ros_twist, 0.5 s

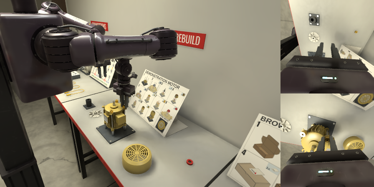R 397 -83 179, 1 0 -100, 23 -97 0, 16. L 475 243 241, 0 0 -100, 100 -10 0, 26. Base. Camera -110 -711 635, 64 64 -43, 71 -70 2

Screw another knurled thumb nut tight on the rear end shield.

right_twist: {linear: {x: 0.000, y: -0.001, z: 0.001}, angular: {x: 0.00, y: 0.00, z: 0.44}}
right_gripper: {position: 0.026}
left_twist: {linear: {x: 0.000, y: -0.001, z: 0.000}, angular: {x: 0.00, y: 0.00, z: 0.00}}
left_gripper: {position: 0.026}
cmd_vel: {linear: {x: 0.000, y: 0.000}, angular: {z: 0.000}}
